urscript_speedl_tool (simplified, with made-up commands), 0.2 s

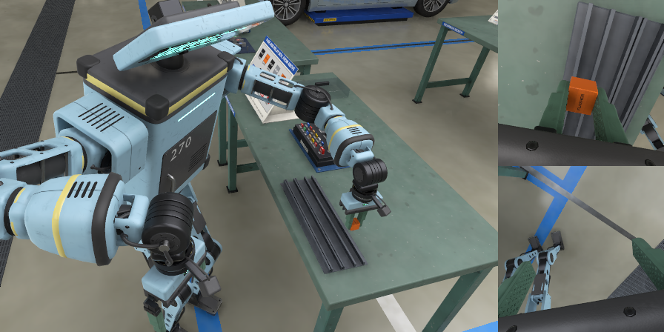R -102 620 360, 0 100 0, -47 0 -88, 110. L 362 850 765, 1 100 0, -97 1 -26, 27. Base. Camera 952, 2 64 77, 100 -4 0

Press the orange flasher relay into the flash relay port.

right: speedl(in_tool([0.000, 0.000, 0.000, 0.00, 0.00, 0.00]), a=5)
right: rq_move(0)
left: speedl(in_tool([-0.212, -0.058, -0.076, 0.00, 0.00, 0.00]), a=5)
left: rq_move(255)
set_base([0.000, 0.000, 0.00])
